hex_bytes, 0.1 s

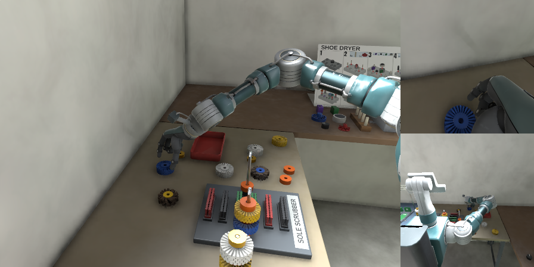R -108 496 789, -31 93 -21, -58 -1 81, 48, tips 15 3 124, 15 90 125, 6 44 74, -10 40 66, -22 39 60. Base. Camera 538, 0 45 89, 100 -1 0

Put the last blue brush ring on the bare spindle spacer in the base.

7E780184780080080090C80080D8008007EF800800800800800800800800800800800800800
